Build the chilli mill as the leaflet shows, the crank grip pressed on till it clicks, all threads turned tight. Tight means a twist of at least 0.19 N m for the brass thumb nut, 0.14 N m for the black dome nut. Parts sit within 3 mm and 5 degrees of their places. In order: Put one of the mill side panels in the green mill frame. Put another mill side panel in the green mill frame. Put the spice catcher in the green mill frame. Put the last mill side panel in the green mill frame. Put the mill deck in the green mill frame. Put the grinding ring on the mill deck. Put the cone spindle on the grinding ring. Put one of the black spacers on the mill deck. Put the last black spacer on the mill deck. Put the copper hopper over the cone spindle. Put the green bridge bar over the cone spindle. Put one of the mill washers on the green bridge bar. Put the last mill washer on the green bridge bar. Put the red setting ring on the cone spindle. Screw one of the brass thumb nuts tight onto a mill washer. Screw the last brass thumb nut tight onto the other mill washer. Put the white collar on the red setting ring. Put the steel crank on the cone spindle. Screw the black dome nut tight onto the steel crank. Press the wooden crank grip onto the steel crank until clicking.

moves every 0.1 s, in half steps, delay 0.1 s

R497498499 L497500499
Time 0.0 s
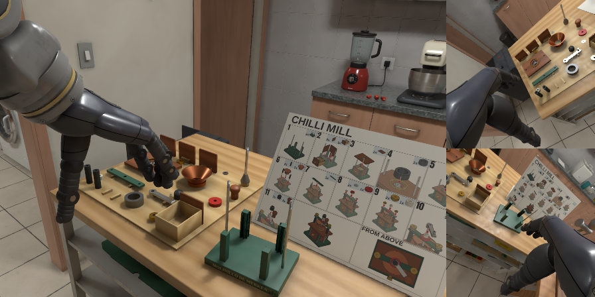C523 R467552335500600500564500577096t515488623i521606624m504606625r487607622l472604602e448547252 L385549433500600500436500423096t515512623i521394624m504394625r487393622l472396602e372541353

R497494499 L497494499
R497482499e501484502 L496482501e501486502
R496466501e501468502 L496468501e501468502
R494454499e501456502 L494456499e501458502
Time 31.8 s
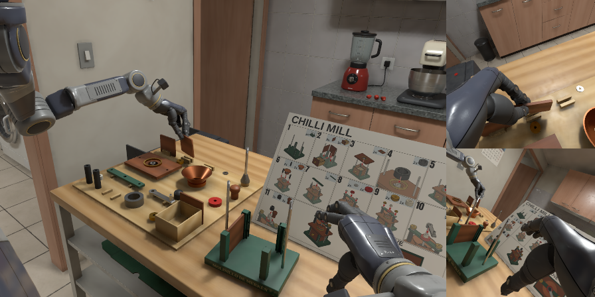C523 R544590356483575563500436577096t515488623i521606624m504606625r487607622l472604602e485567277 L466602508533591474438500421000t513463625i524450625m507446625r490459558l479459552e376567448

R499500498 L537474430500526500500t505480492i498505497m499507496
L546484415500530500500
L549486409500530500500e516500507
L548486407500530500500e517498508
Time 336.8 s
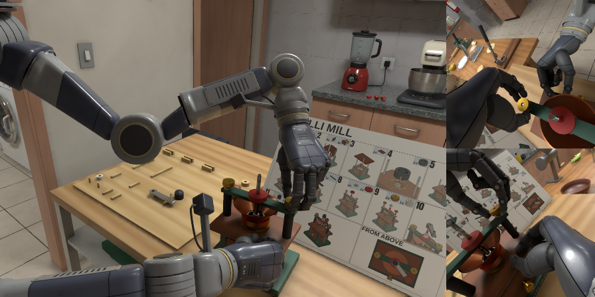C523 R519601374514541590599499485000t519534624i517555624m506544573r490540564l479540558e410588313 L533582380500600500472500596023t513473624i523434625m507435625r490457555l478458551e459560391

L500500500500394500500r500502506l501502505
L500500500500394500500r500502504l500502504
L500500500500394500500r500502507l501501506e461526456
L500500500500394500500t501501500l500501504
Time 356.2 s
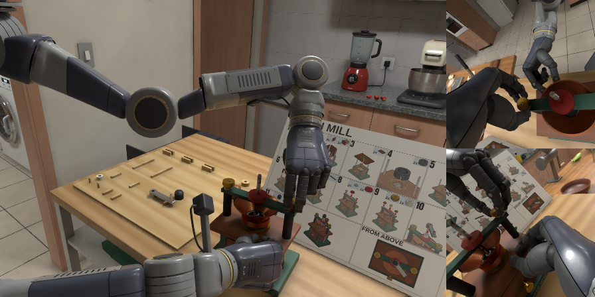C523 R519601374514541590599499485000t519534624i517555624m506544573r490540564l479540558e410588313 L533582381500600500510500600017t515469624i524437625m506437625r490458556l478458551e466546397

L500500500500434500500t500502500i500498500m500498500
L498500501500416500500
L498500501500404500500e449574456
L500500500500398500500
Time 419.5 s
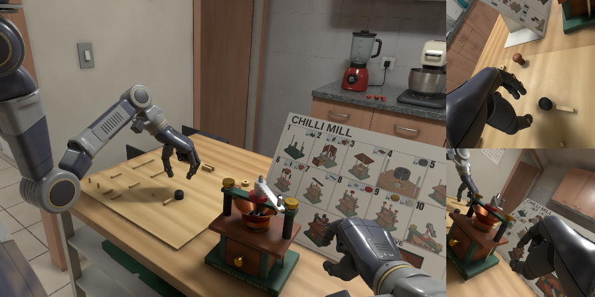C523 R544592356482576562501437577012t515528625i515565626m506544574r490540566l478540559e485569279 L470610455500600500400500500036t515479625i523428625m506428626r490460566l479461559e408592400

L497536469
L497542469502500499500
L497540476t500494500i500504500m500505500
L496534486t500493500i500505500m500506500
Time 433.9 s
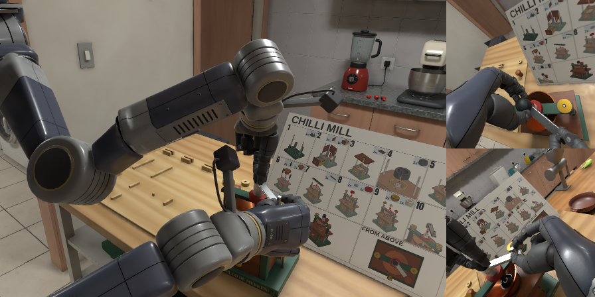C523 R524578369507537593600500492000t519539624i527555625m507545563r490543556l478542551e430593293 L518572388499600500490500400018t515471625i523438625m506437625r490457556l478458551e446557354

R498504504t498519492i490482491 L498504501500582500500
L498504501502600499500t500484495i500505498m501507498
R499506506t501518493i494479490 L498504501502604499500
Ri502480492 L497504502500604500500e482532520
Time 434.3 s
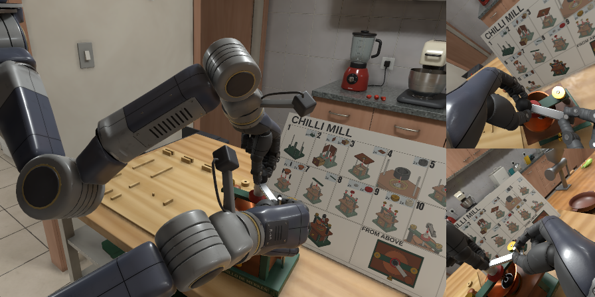C523 R524578369507537593600500492000t517540623i521557626m507545563r490543556l478542551e430593293 L519572388500600500451499413018t515471625i523438625m506437625r490457556l478458551e440565355

L498504504499604498500
L499504503499604498500
L497502502500604500500
L497502502499604498500e539490537
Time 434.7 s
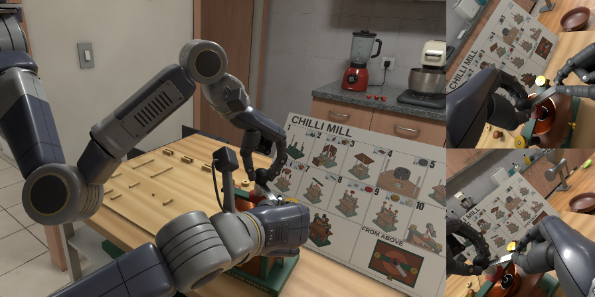C523 R524578369508537593600500492000t517539624i517556625m507545562r490543556l478542551e430593293 L518572388499600500402499482018t515470624i524438625m507437625r490457556l478458551e439570361

L498502501499604498500
R496506505 L497502502499604498500
L497502502499598498500
L497502502499570498500e534476533
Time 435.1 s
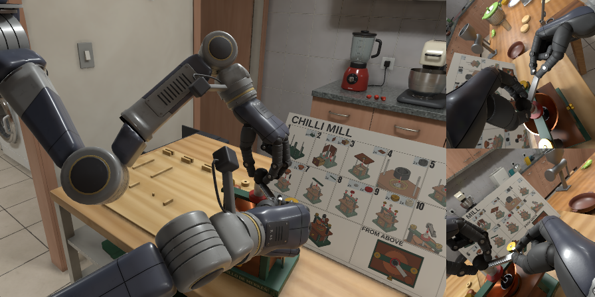C523 R524578369508537593600500492000t517539624i517557625m507545562r490543556l478542551e430593293 L518573388499600501418499557018t515470624i524437625m507436626r490457556l478458551e449566371

L498502501499538498500
L498502501500524500500
L498502501498522501500e509498523
L501500502499522498500m499509497e506510544
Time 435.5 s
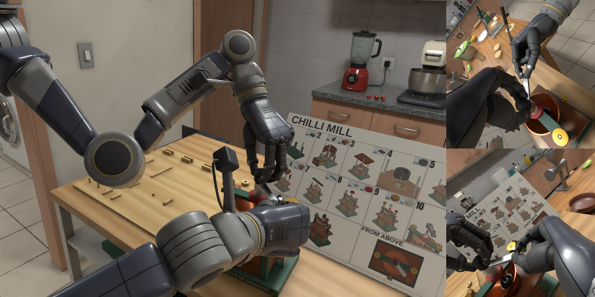C523 R524578369508537593600500492000t517539624i517557625m507545562r490543556l478542551e430593293 L518573388500600501442500582018t515470624i524437625m507436626r490457556l478458551e455562376

L501498502501522497500e497526584
L497502499500522500500e494524590
L496502500498522501500e499508559
L497502499498520501500e503498543
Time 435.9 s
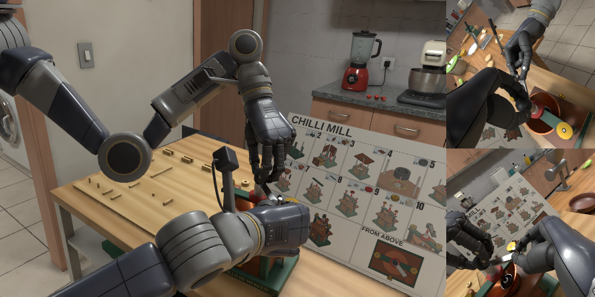C523 R524578369508537593600499492000t517539624i517557625m507545562r490543556l478542551e430593293 L518572388501600501458499591018t515470624i524437625m506436626r490457556l478458551e455566390

L499502498498530501500e506492555
L497500499497552499500e512476584
L497500499499570498500e519456596
Rt501518493i503480491 L497502499500576500500e523436587
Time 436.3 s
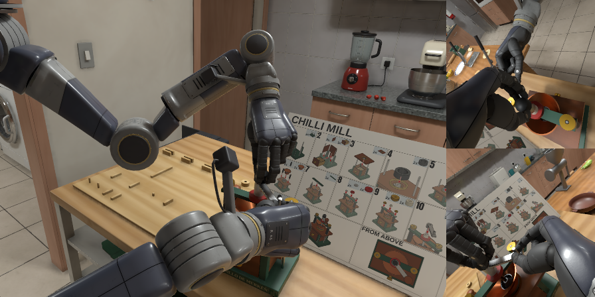C523 R524578369508537593600500492000t517539624i517557625m507545562r490543556l478542551e429593293 L518572388500600501484500599018t515471624i524438625m506437626r490457556l478458551e456564404

L497502499498576501500e529420569
L497502499498572501500e529412550
L497502499498544501500e518440526
hold
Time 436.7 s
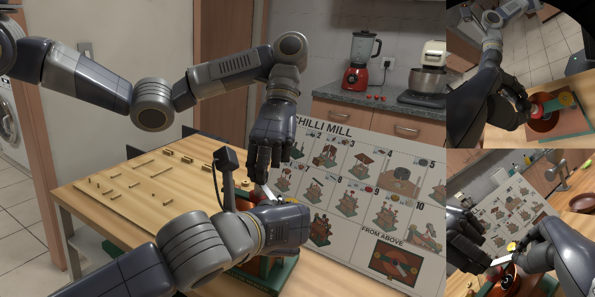C523 R525578369508537593600500492000t517539624i516556625m507545562r490543556l478542551e430593293 L518573388500600501540499592018t515471624i524438625m506437626r490457556l478458551e462547419

hold
L497502499500502500500
hold
L497502499500500500500
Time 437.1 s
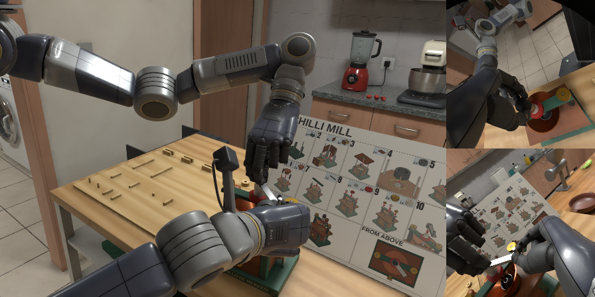C523 R524578369508537593600500492000t517539624i516556625m507545562r490543556l478542551e430593293 L518573388500600500546500589018t515471624i524438625m506437626r490457556l478458551e463544420

L498500501
Rt500518492i503481491
hold
hold
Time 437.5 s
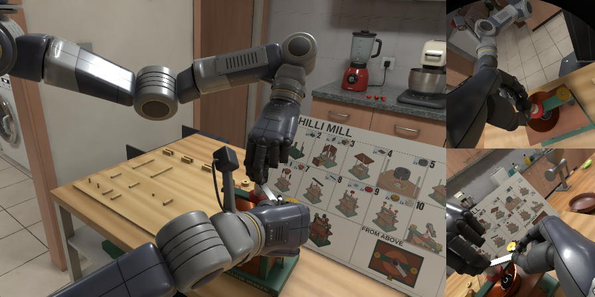C523 R524578369508537593600500492000t517539624i517556625m507545563r490543556l478542551e430593293 L518573389500600500546500589018t515470624i524438625m506437626r490457556l478458551e463544420

L498500501
hold
Lt501484496i499504499m500509496
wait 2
L496502500500498500500t500492498i499503499m500505498
L494502499500488500500t500501500i500501500m500501500
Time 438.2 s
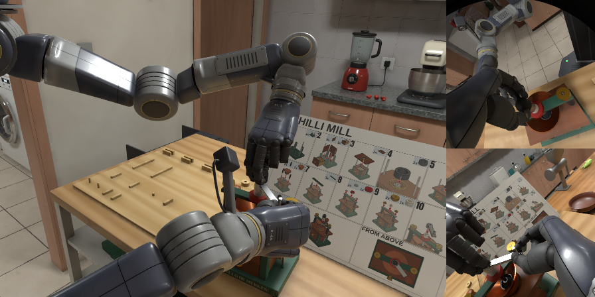C523 R524578369508537593600500492000t518539623i519557625m507545562r490543556l478542551e430593293 L518573389500600500546500589018t515470625i524438625m507436626r490457556l478458551e463544420

L496502498500452500500t500502500i500499500m500499500e470534535
L497504499500414500500t500502500i500497500m500497500
L497502502500396500500t500502500i500495500m500496500
L498498501497392499500t500503500m500496500
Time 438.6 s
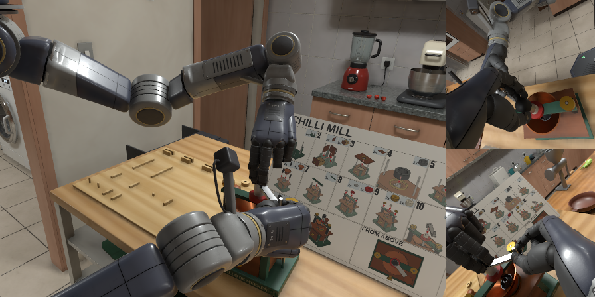C523 R525578369507537593600500492000t518539623i519557625m507545562r490543556l478542551e430594293 L518573388500600501512499599023t514473625i524436625m507435626r490457556l478458551e457552426

L497496499497390499500i500498500e442562512
L497496499500392500500t501501500r500502503l500500502
L497498499500392500500i500499500r500503504l500501503
L500500500498392501500r500502506l501503504
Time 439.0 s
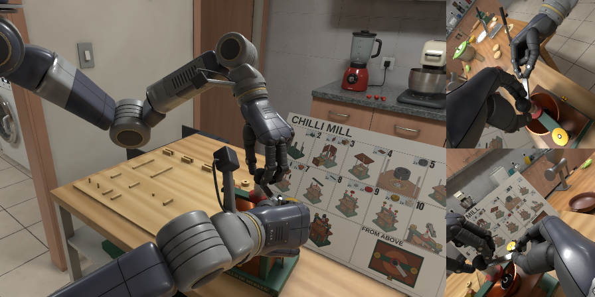C523 R524578369508537593600500492000t518539623i519557625m507545562r490543556l478542551e430593293 L518573388500600501435499576029t514476625i524433625m507431626r490458557l478458551e444566429

L500500500498392501500m500500499r500500504l501502505
L500498500500392500500r500500503l500500503
L499500498501392502500r500500502l500500503
L497500499501398502500t500494499i500503500m500504500r500500503l500500503
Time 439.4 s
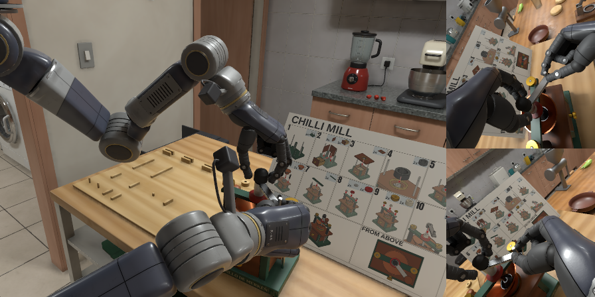C523 R524578369508537593600500492000t518539623i519557625m507545562r490543556l478542551e430593293 L518573388500600499401500513029t515476625i524432625m507431625r490459562l479461556e442571423

L498498501500428500500i500504500r500500503
L498498501501460502500t500495500m500505500
L497500502501476502500t500499500i500499500m500501500
L498500501501480502500t501494499i500501500m500502499r500500499l501500499e513490494
